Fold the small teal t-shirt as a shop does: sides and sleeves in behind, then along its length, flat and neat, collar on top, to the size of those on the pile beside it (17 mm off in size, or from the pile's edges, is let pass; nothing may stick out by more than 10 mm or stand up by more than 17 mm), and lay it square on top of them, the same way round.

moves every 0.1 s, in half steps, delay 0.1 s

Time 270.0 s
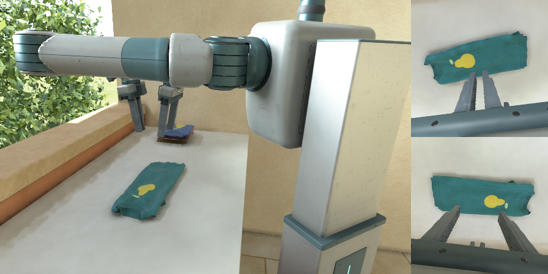C519 R465580493484599503477499403084e541508546 L442580497516599497522499597014e404509418

R500498482499494502500 L500498478500494500500 B500505488
R502498483502494501500 L502496479500494500500 B501505490
R501498485500494500500 L499498479500494500500 B500504491
R500498487 L499498481 B500503491
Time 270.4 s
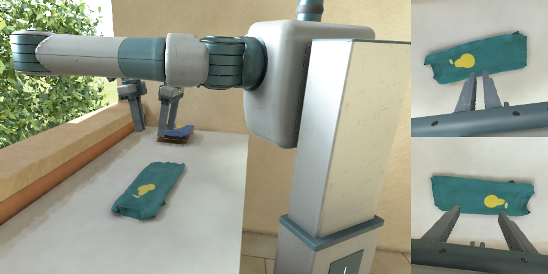C519 R465580493483599503477499403084e542508545 L442580497516599497522499597014e402509419

R502498488500496500500 L501498485499496502500 B500503492
R504498488 L502496488 B500503493
R503498490500496500500 L501498489 B500502494
R502498492 L499498488500498500500 B500502495
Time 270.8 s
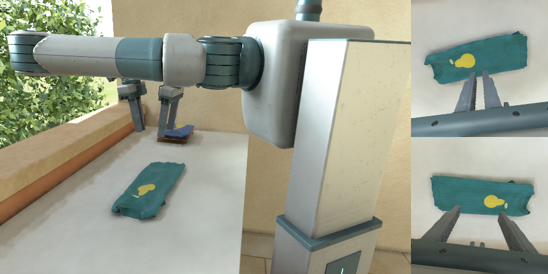C519 R465580493483599503477499403084e543508544 L442580497516599497522499597014e400509420

R502498492 B500502497
L501498494500498500500 B500501498
L503498495500498500500
hold
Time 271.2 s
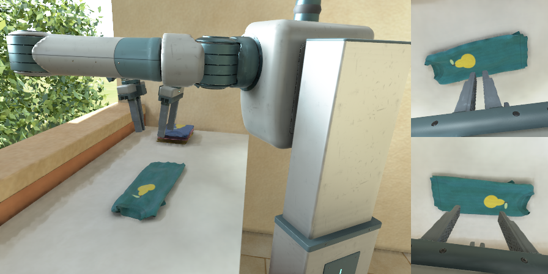C519 R465580493484599503478499403084e543508543 L441580497516599497523499597014e400509420

hold
hold
hold
R503500499
R503508499e498512499 L503508499e501512503
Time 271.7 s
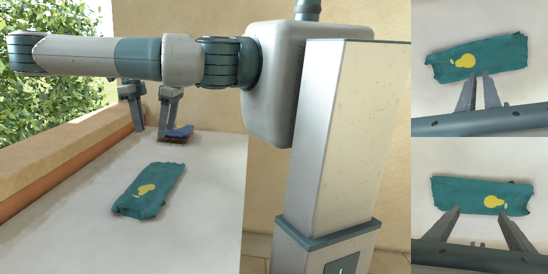C519 R465580493484599503477499403084e543508544 L442580496516599497522499598014e400509420

R503522499e498528499 L503522499e502526501
R503542499e498546499 L503542499e501546503
R503558499e498560499 L503558499e501556503
R503562499e498560499 L503562499e501558503
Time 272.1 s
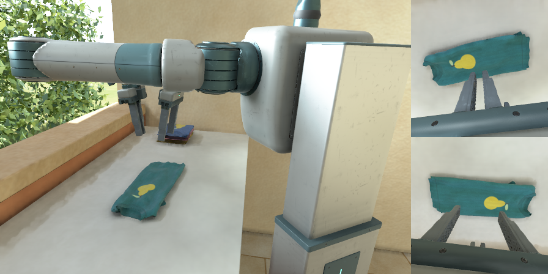C519 R465585493484599503477499403084e543511544 L442585496516599497522499598014e400513420

R503554499e498554499 L503554499e498552504
R504546497e501546498 L503546499e499546502
R504544497e498550499 L503544499e502548501
R504550497e498556499 L504550497e502554501
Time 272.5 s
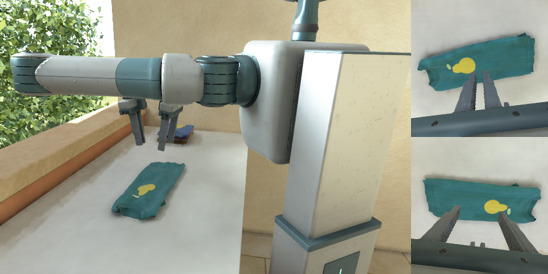C519 R465594493484599503477499403084e543520544 L442594496516599497522499598014e400521420

R503554499e498560499 L503552499e499560502
R503548499e501552498 L503548499e499554502
R503532499e498542499 L503532499e502546501
R503516499 Le499528502
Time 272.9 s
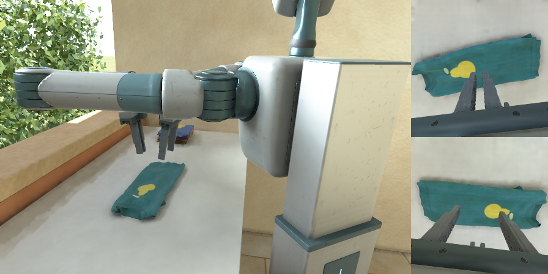C519 R465602493484599503477499403084e543529543 L442603496516599497522499598014e400530420

hold
hold
hold
R503500499
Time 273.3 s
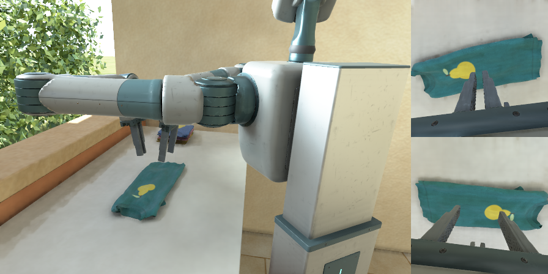C519 R465604493484599503477499403084e543531544 L442604496516599497522499598014e400533420

hold
R503500499500500500493 L503502499500500500530
R501512498 L504512497
R499524497 L506526497
R495540497500500500493 L507540495
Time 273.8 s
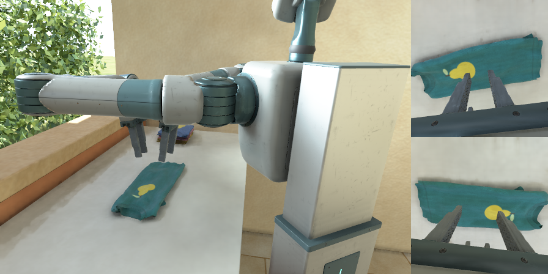C519 R465604493484599503477499403077e543531543 L442604496516599497522499598044e400533420

R493550496 L510550494
R491560495502498501493 L510558494
R491564495 L511564492
R491568495501498503493 L511566492
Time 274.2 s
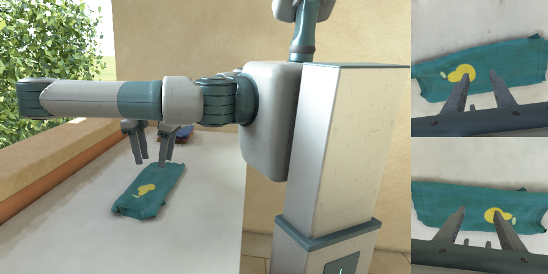C519 R464612492484599503478499403063e542536542 L443612496516599497522500598044e400536420

R489568494 L511566492501500498500e501522503
R491566495499500502493 L510564494e502522505
R490560497 L510562494e501516507
R493552496500500500495 L508554493e502520505
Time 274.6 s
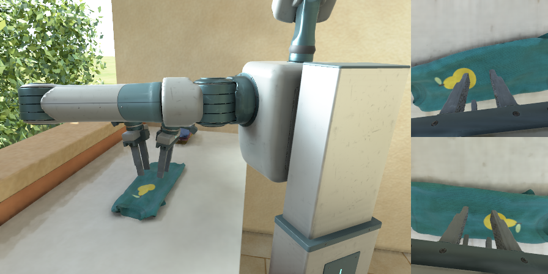C519 R462623492483599503478499402049e541543540 L444623495517599497522499598044e400540420

R495544497 L507544495e502520505
R496528498 L505528496e501514503
hold
hold
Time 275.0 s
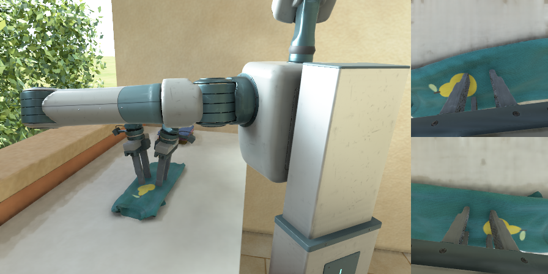C519 R460631491483599503478499402044e540548539 L445631494517598497522499598044e400543421

R503500499
hold
L503498499
hold
hold
R504498500 L504498500
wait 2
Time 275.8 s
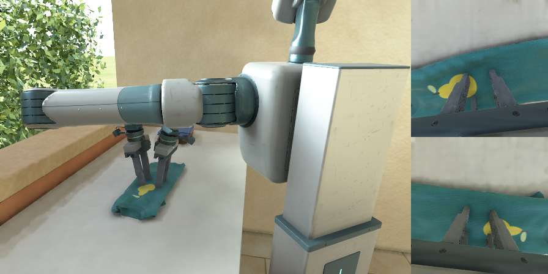C519 R460632491483599503478499402044e540549539 L445632494517599497522499598044e400543421

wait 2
R503500499 L503500499
R501502498 L503502499
R501506498 L503504499
R500506500 L503506499
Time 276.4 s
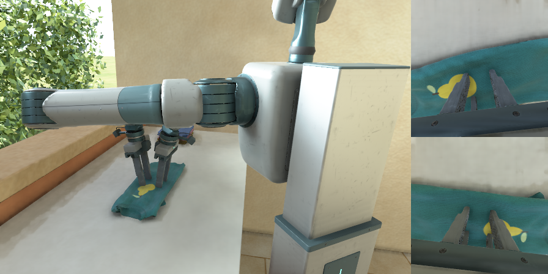C519 R460632492483599503478499402044e540549539 L445632494517599497522499598044e400543421

R500506500 L505506498
R500506500 L505506498
R501506498 L505506498
R503506499 L503506499
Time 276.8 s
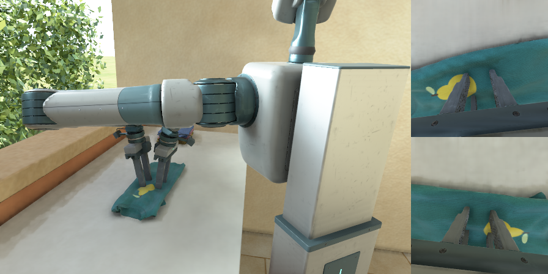C519 R460633492483599503478499402044e539550538 L445634494517599497522499598044e400544422

L503506499
hold
R501502498
R501504498
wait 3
R501504498500500500493 L503504499500500500493
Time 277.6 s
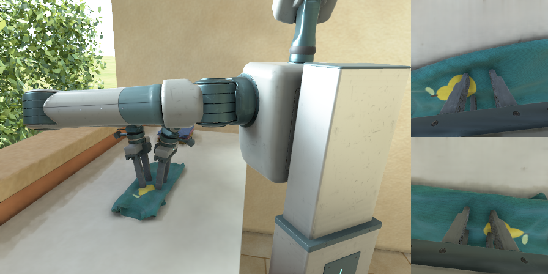C519 R460634492483599503478499402044e539550538 L445634494517599497522499598044e400544422

hold
R502504501500500500493 L503504499500500500493
R502502501 L503502499
R502504501499500502493 L503502499501500498493
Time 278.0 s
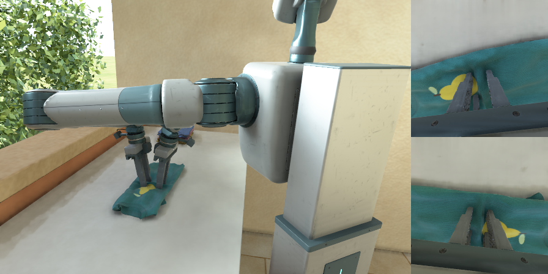C519 R460634491483599503478499402031e539550538 L446634494516599497522499598030e400544422

hold
R503504499500500500493 L503504499501500498493
hold
R503504499500500500493 L503504499500500500493
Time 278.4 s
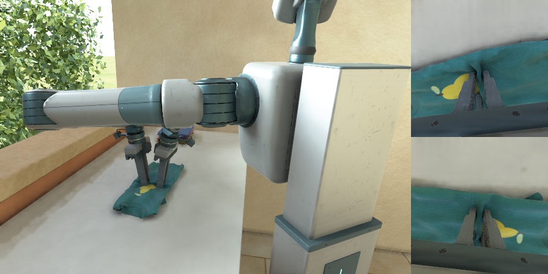C519 R460634492483598503478499402018e539550538 L446634494517599497522499598017e400544422

L503502499
R502504501500500500496 L503502499500500500496
L503504499
R503504499500500500497 L503504499500500500497
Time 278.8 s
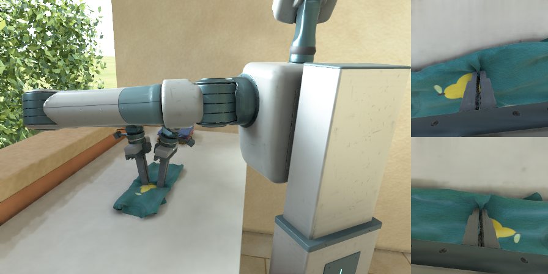C519 R460634492483599503478499402005e539550538 L446634494517599497522499598004e400544422

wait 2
R502504501 L503502499
hold
R502504501500500500504 L503504499500500500504
hold
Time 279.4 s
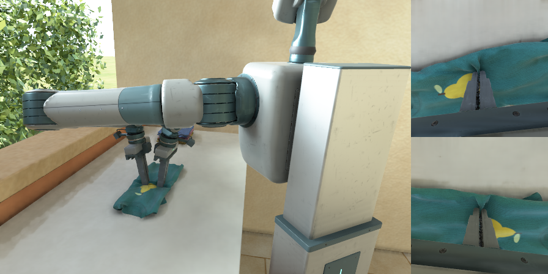C519 R460634491483599503479499402004e539550538 L446634494517599497522499598003e400544422

hold
hold
L503502499
hold
R502506501 L503504499
hold
R502504501
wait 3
L503502499
hold
hold
R503498499502500501540 L503496499500500500540
R503492499502500501540 L500490500500500500540
R504488500502500501540 L500484500501500498540
R505484498502500501524 L500482500501498498524
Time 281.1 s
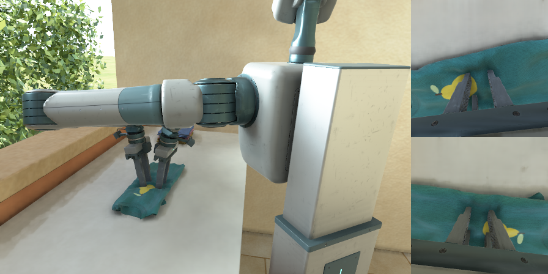C519 R460634492483599503479499402045e539550538 L445634494517599497522499598046e400544422

R505486498 L501484498
R504490497
hold
hold
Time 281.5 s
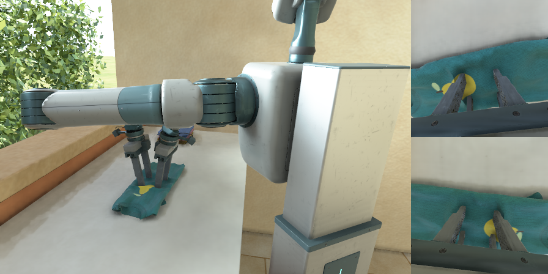C519 R460632491483598504479500402061e539548538 L445632494518598498521499598060e400543421

hold
R503500499 L503500499
R503504499 L503502499
R500506500 L504506500
R500508500 L505508498
R500510500 L505510498
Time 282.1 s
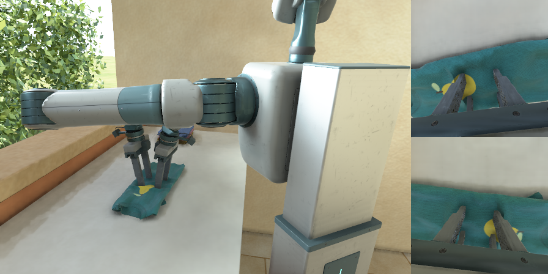C519 R460632491483598504479500402061e539549538 L445632494518598497521499598060e400544421

R501510498 L504508497
R501510498 L504508500500500500497
R500508500 L504508500500500500509
R500508500 L504508500
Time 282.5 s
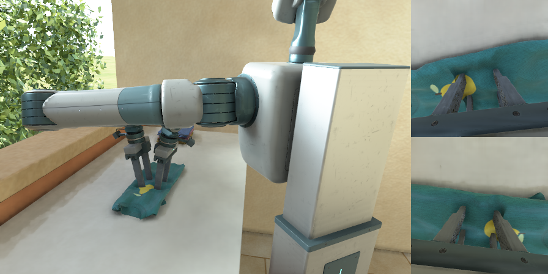C519 R460634491483598504479500402061e539550538 L446634494518598497521499598060e400544421

L503508499
R500506500500500500497
R500506500500500500490
R502506501
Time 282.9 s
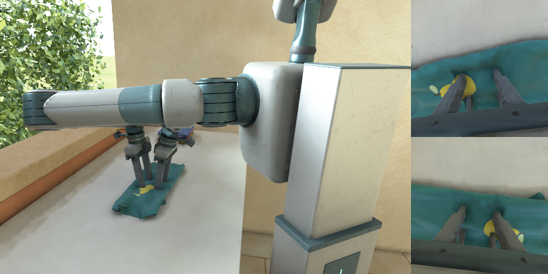C519 R460634491483598503479499402058e539550538 L446634494517598497521499598059e400545422

R502506501500500500509 L503504499
hold
hold
hold
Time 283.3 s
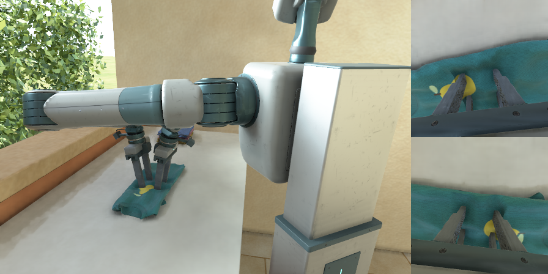C519 R460634491483599503479499402060e539550538 L446634494517598497521499598059e400545422

hold
R502506501502500501493 L504506497500500500493
hold
R502504501502500501493
L503504499500500500493
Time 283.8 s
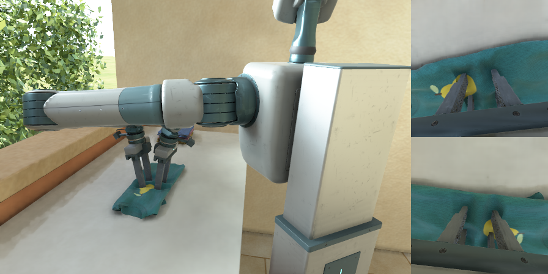C519 R460634491483598503479499402046e539550538 L446634494517598497521499598052e400545422

R502506501500500500493
L503504499500500500493
R502506501500500500493 L503506499
L504506497501500498493
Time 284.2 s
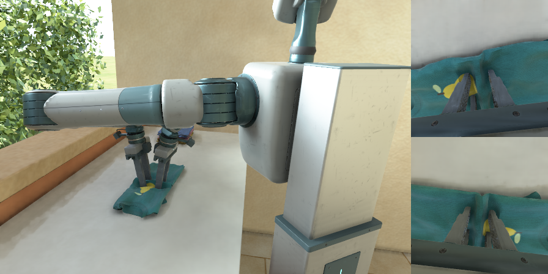C519 R460634491483598503479499402033e539550538 L446634494517598497521500598039e400545422

R502506501502500501493
L504504497500500500493
R504506502502500501493
L503506499500500500493
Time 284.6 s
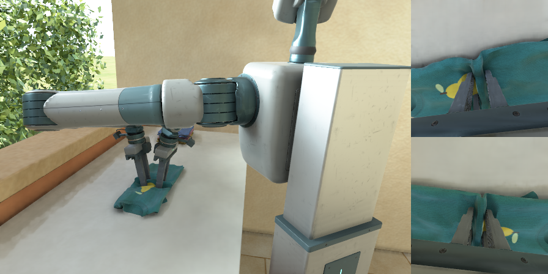C519 R460634491482598503479499402020e539550538 L446634494517598497521499598026e400545422

R504506502500500500493
L503506499501500498493
R502506501501500498495
L503506499500500500495
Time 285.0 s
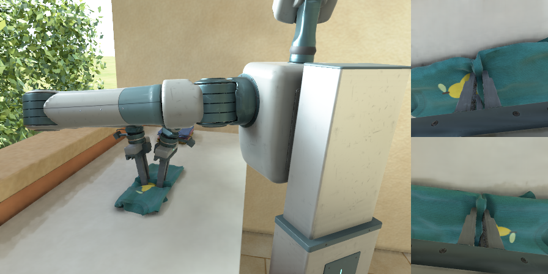C519 R460634491482598503479499402009e539550538 L446634494517598497521499598013e400545422

R503506499500500500497
R502506501500500500500 L504504497500500500497
hold
L504506497
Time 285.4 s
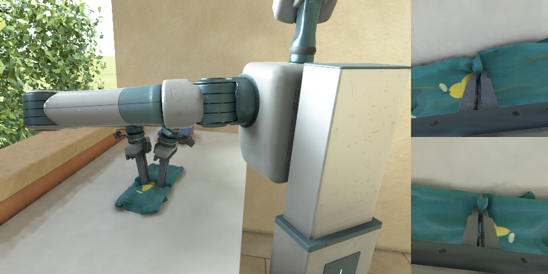C519 R460634492483598503479499402007e539550538 L446634494517598497521499598006e400545422

R503506499500500500497
R503506499500500500504 L503506499500500500497
L503506499500500500504
hold
hold
hold
hold
L504504497
R503508499
L504506497
R503506499
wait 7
R503494499 L501492498498502499500
R504480500 L501478498
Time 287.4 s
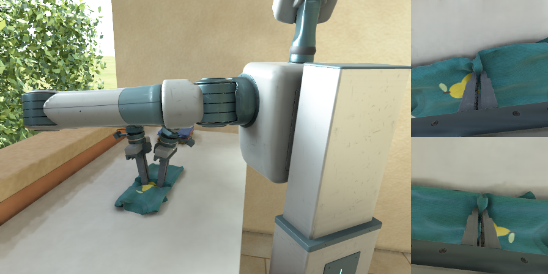C519 R460634492483598503479499402007e539550538 L446634494517599498521499598006e400545422

R504464500 L501460498
R504448500 L502446496
R504438497 L504436497
R503432499 L504432497
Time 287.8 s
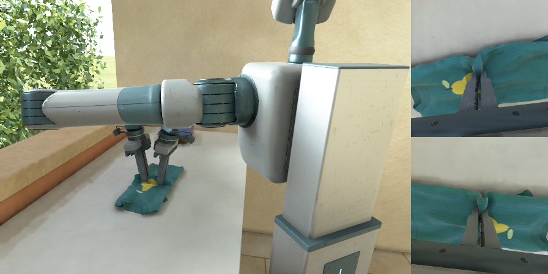C519 R460630492483598503479499402007e540547539 L445630494517598497522499598006e400543421

R503428499503498499500 L503426499500498500500
R502424501 L503424499
R503420499 L502420501498498499500
R503416499500498500500 L503418499498498499500e498468499
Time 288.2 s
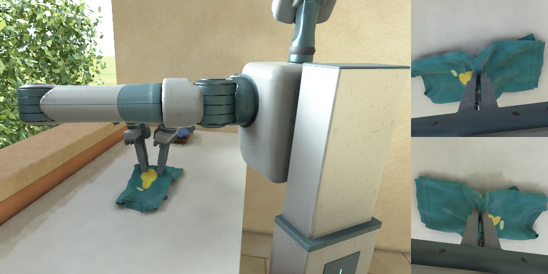C519 R460619492483598503479500402007e539540540 L446618494517598497521499598006e400539419

R503416499 L503416499
R503416499500498500500 L503416499
R503418499500498500500 L503418499500498500500
R503418499 L503418499
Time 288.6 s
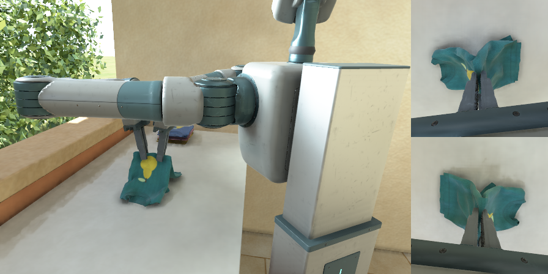C519 R460605492483598503480500402007e540532540 L446605494518598497520499598006e400534419

R503422499500498500500 L503422499500496500500
R503426499500496500500 L504426497
R503430499 L503430499497496501500
R503436499 L503436499
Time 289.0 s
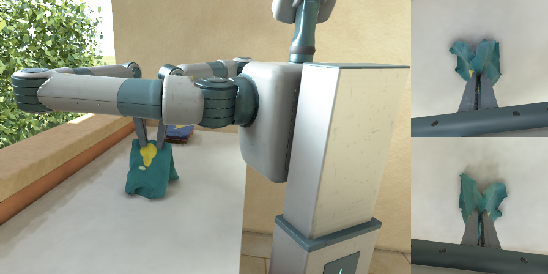C519 R460593492483598503482500402007e540524540 L446593494518598497518499598006e400530418

R503444499502498501500 L503442499
R503452499 L503452499
R503468499 L503466499
R503482499 L503482499
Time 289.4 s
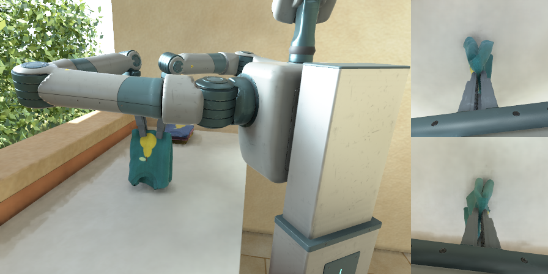C519 R460583492482598503483500401007e541519540 L445583494518598496517500598006e400527419

L503492499500498500500
Le501492498
hold
R504498497
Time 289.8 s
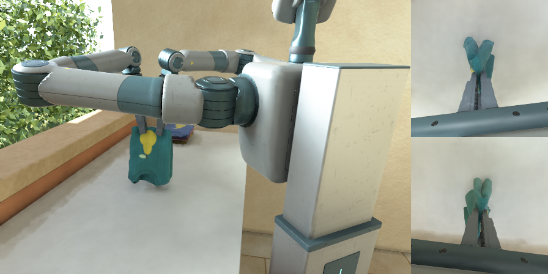C519 R460581492482598503483500401007e541517539 L445581494518598496517500599006e400526420

hold
hold
hold
hold
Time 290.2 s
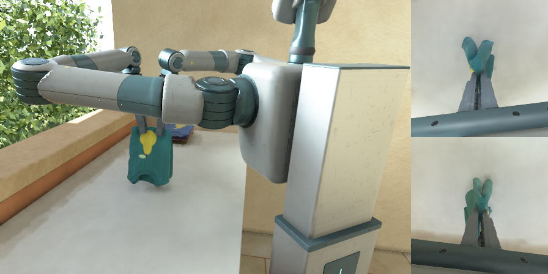C519 R460581492482598503483500401007e541517539 L445581494518598497517500599006e400526419

hold
hold
hold
hold
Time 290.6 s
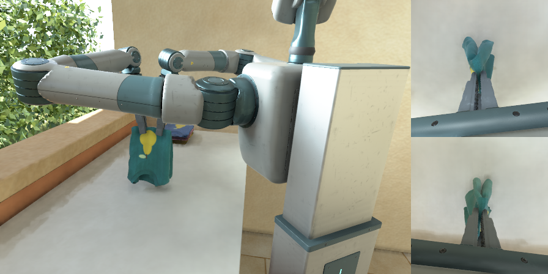C519 R460581492482598503483500401007e541517539 L445581494518598497517500599006e400526419

hold
hold
B504498500
B510495500
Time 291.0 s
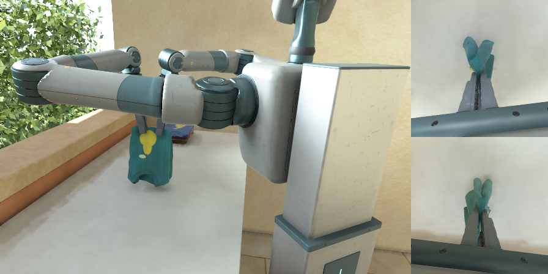C519 R460581492482598503483500401007e541517539 L445581494518598497517500599006e400526419

B518491500
B526488500
B533484500
B539481500
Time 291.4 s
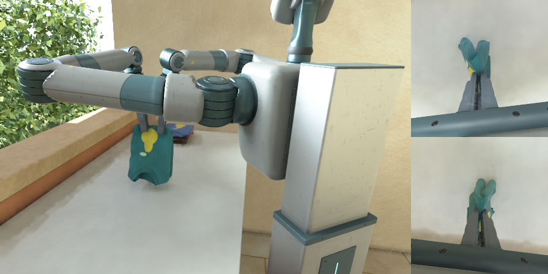C519 R460581499482598504483501401007e541518547 L446581501518598497517500599006e400526427

B545478499
B550476499
B554475500
B557473500
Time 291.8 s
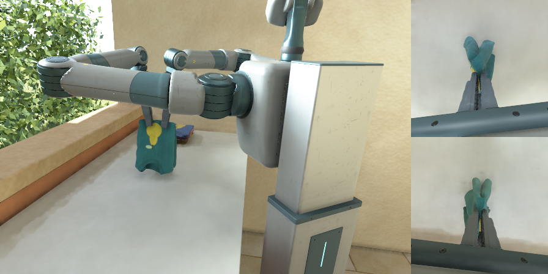C519 R461581519482598503483500401007e542518567 L446581522518598497517500599006e401526448

B559472500
B560471500
B560471499
B559471499
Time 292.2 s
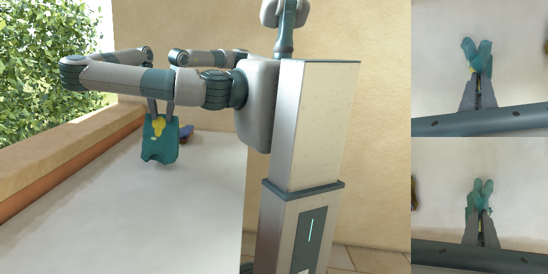C519 R461581546482598503483500401007e543518594 L447581549518598497517500599006e401526474

B557472500
B555474500
B551476499
B546478499
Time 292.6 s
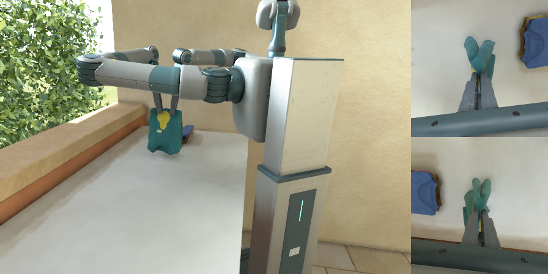C519 R463581573482598503483500401007e544517621 L448581576518598496517501599006e402526501

B540481500
B534484500
B527487500
B520490500
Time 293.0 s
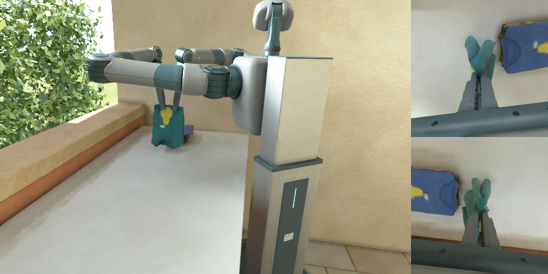C519 R463581593482598503483500401007e544517640 L449581595518598496517501599006e403526520

B512494500
hold
hold
B500500500
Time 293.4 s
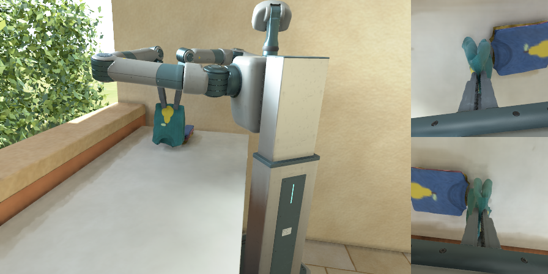C519 R463581599482598503483500401007e544517646 L449581602518598496517501599006e403526527

hold
hold
hold
hold
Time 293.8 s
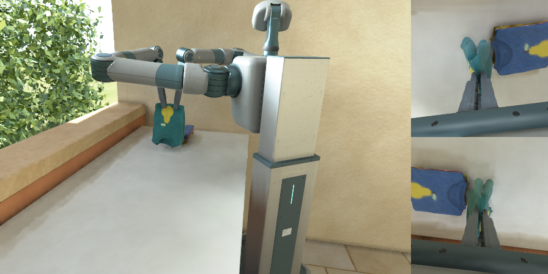C519 R463581599482598503483500401007e545517646 L449581601518598497517500599006e403526527

hold
hold
hold
hold
